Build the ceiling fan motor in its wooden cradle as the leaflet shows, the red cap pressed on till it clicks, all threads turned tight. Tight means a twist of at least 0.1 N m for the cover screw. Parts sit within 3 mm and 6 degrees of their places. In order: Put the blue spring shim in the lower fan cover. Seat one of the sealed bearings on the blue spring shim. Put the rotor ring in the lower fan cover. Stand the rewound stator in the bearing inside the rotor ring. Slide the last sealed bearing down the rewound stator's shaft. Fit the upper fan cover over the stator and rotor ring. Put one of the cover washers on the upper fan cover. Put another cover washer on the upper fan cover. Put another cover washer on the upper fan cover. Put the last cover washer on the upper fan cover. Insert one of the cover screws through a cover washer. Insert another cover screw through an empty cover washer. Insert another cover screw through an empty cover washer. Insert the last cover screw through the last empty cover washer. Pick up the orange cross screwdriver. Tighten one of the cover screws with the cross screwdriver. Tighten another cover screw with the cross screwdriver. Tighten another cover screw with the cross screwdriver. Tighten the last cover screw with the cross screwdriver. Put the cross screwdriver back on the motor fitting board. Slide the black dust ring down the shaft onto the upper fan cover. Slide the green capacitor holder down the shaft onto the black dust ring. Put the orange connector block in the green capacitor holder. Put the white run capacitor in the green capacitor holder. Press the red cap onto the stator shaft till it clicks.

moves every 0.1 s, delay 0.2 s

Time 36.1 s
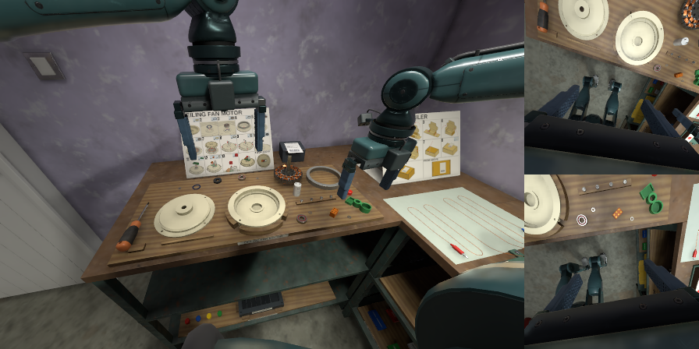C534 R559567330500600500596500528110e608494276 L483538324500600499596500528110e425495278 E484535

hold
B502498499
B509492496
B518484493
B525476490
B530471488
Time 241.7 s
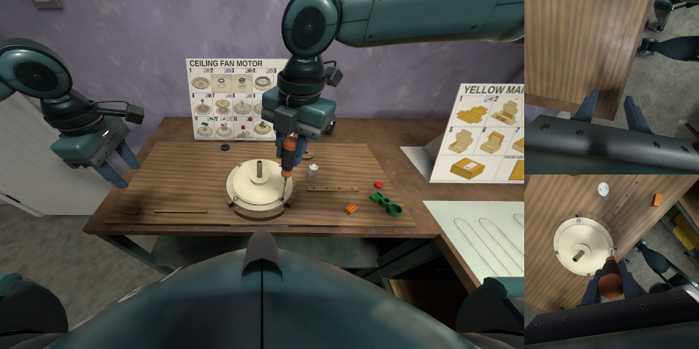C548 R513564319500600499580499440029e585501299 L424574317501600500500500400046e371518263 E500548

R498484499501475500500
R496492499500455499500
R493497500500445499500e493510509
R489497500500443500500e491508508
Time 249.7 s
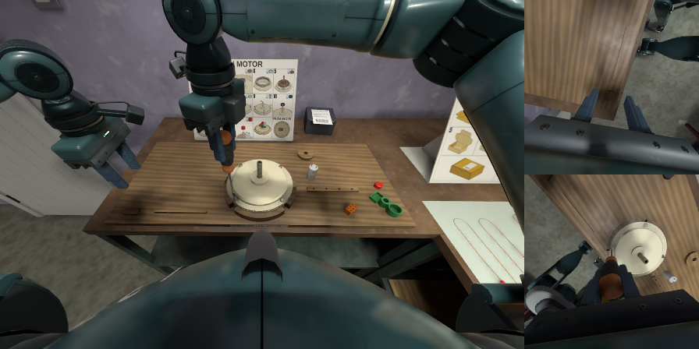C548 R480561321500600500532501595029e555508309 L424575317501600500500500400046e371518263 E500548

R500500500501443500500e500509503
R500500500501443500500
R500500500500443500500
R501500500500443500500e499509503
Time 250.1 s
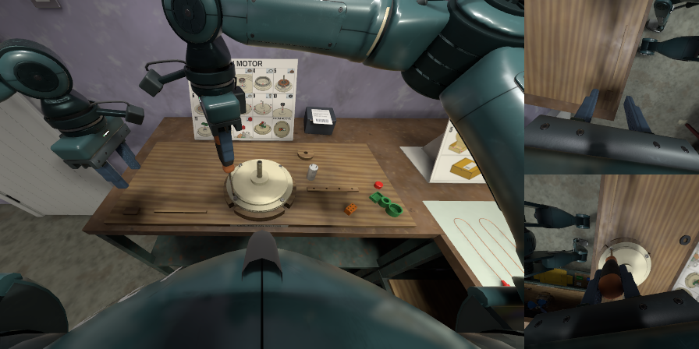C548 R480561321500600500451500587029e555513311 L424575317501600500500500400046e371518263 E500548

R500500500500443500500
R500500500501443500500e498507502
R500500500501443501500
R500500500500443501500e501505501
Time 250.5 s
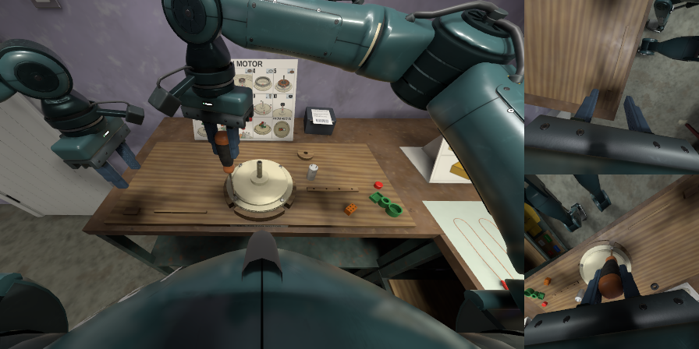C548 R480561321500600500402500521029e554517312 L424575317501600500500500400046e371518263 E500548

R500500500500444500500
R500500500500443500500
R500500500500447500500
R500500500501467500500
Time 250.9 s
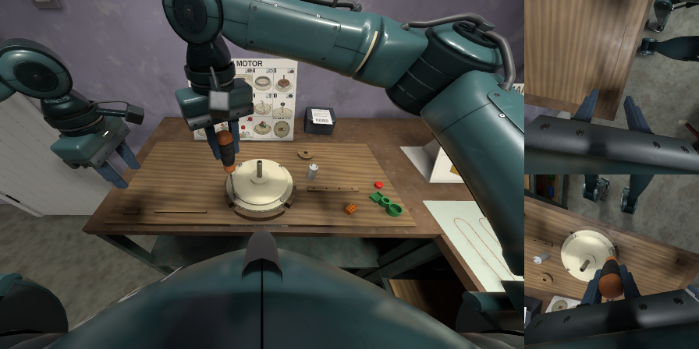C548 R481561321500600500420500441029e554519313 L424575317501600500500500400046e371518263 E500548

hold
R500499500500498500500
hold
R500500500
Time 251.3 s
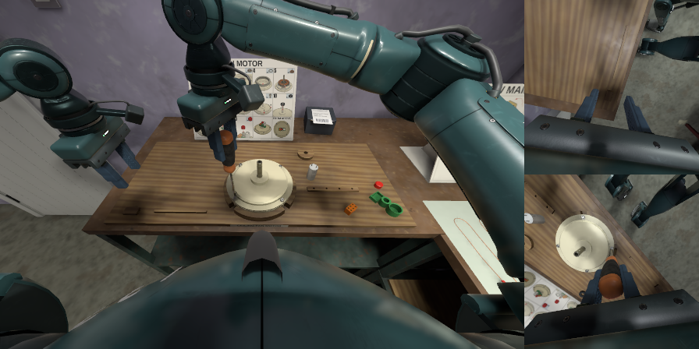C548 R480561321500600501449501414029e554522313 L424575317501600500500500400046e371518263 E500548

R500500500500498500500
R500501499500488500500e501499500
R500502499500479500500
R500507500500484500500
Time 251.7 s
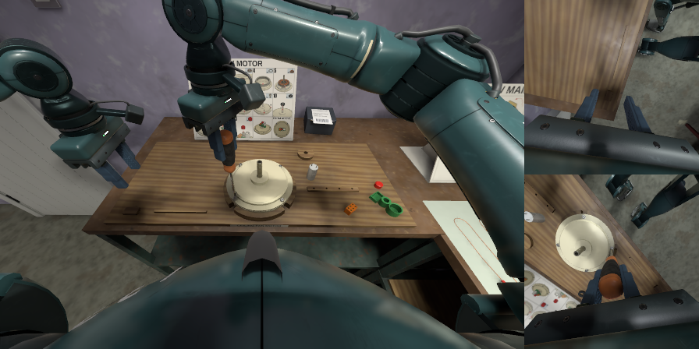C548 R481561321500600500452500412029e554522313 L424575317501600500500500400046e371518263 E500548

R500511500500498500500
R500508500500524500500
R500506500500547500500e502496499
R500506500499558500500e501494499
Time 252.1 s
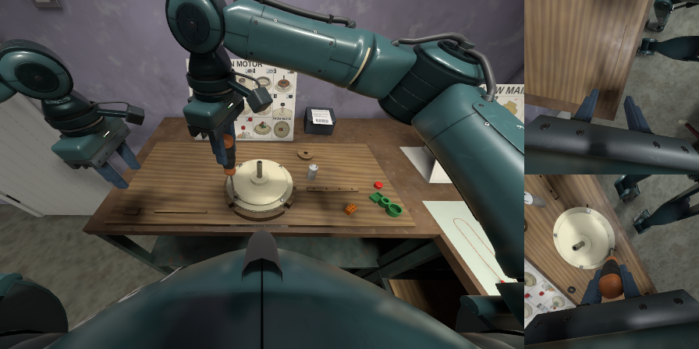C548 R480563321500600500463500407029e554524314 L424575317501600500500500400046e371519264 E500548

R499506500499560500500e501495499
R499506500499560500500e501496499
R499506500499560500500e501496499
R499506500499560500500e502496499
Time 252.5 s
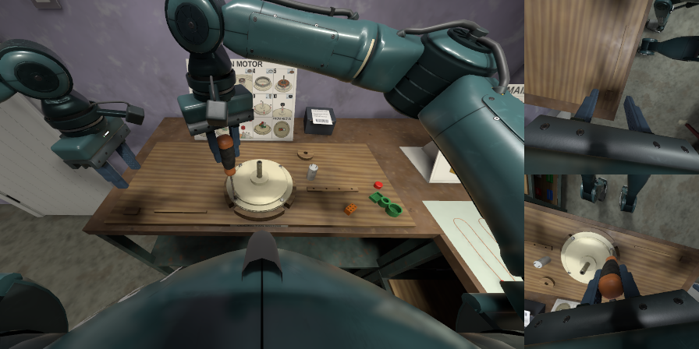C548 R481563321500600501407501464029e554521313 L424575317501600500500500400046e371518264 E500548

R499506500499560500500e502496499
R499506500499560501500e502496499
R499506500499561501500e503495499
R499506500500560501500e501495499
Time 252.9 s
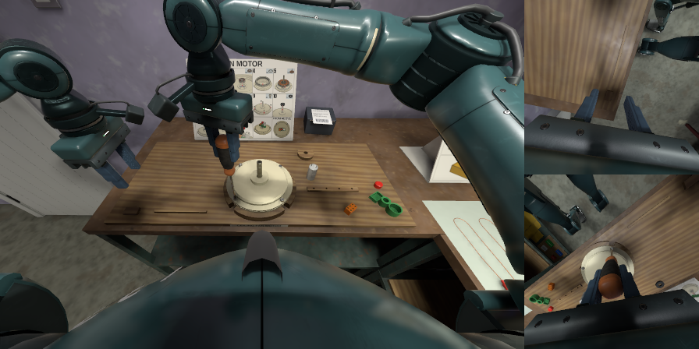C548 R481563321501600500413501549029e554517312 L424575317501600500500500400046e371518264 E500548

R498506500500560501500e502494498
R498506500500560501500e502494498
R498506501500560501500e502491497
R498506501500560501500e502491497
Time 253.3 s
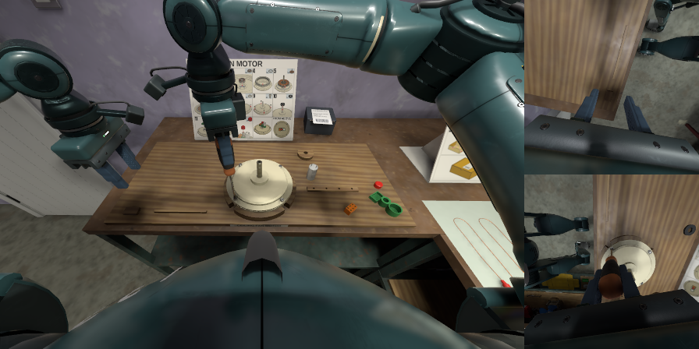C548 R481563320501600500482500598029e555514311 L424575317501600500500500400046e371518264 E500548

R499505501500560501500e502492497
R499505501500560501500e502492497
R499506501500561501500e502490496
R499506501500561501500e501488495
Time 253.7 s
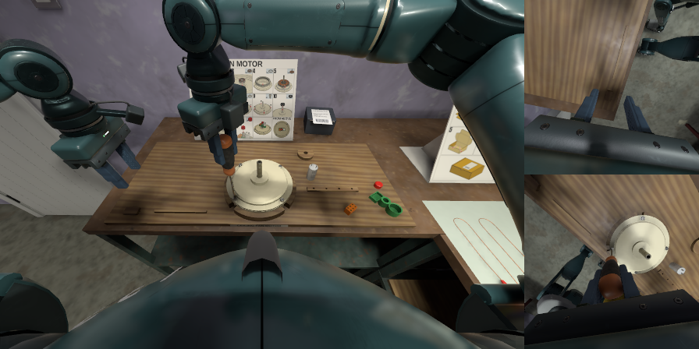C548 R481563320501600500564500577029e554509310 L424575317501600500500500400046e371518264 E500548

R498506500500560501500e500488495
R498506500500560501500e499489495
R498506500500560501500e499488494
R499506500500560501500e498488493
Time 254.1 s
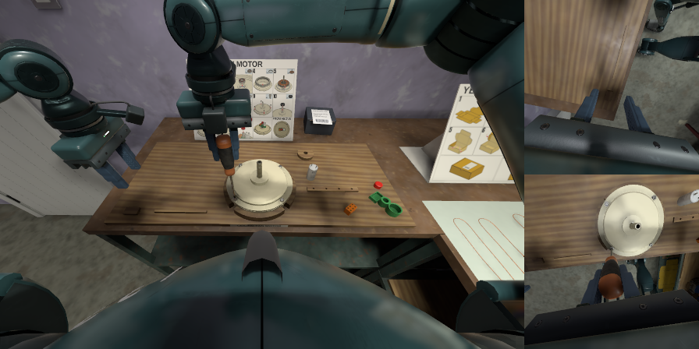C548 R481564321501600500600499499029e554504307 L424575317501600500500500400046e371519264 E500548

R499506500500560501500e497487493
R498506500500560501500e496487492
R498505500500556501500e495487492
R499499500500536501500
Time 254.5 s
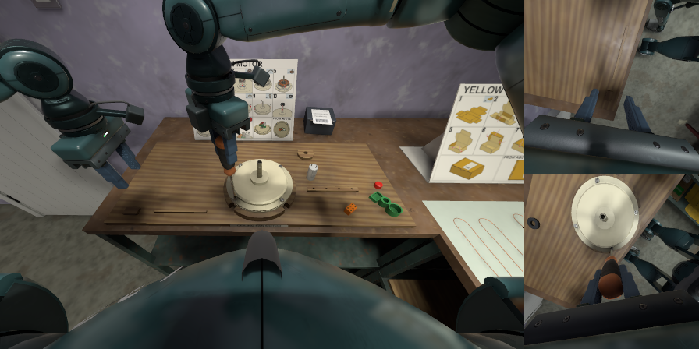C548 R481564321501600500563500422029e553498304 L424575317501600500500500400046e371519264 E500548

R499493500500510501500
R499492500500479501500
R500496500500454500500
R501500501500443500500e504514509
